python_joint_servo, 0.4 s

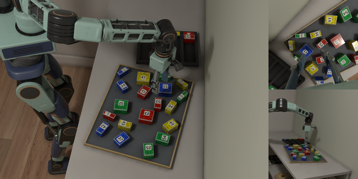R joints -102 -70 -108 86 -68 74 50, 477 -347 96, 0 0 -100, -74 -67 0, 62. Torso joints 424. Base. Camera 113 -1249 1288, 17 59 -79, 97 -25 2
arm.servo_j([-1.785, -1.230, -1.889, 1.501, -1.192, 1.292, 0.872])
arm.gripper.move(0.062)
torso.move(0.424)
base.move(0.000, 0.000, 0.000)

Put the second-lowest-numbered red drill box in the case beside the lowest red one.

arm.servo_j([-1.634, -1.231, -1.913, 1.478, -1.187, 1.283, 0.417])
torso.move(0.425)
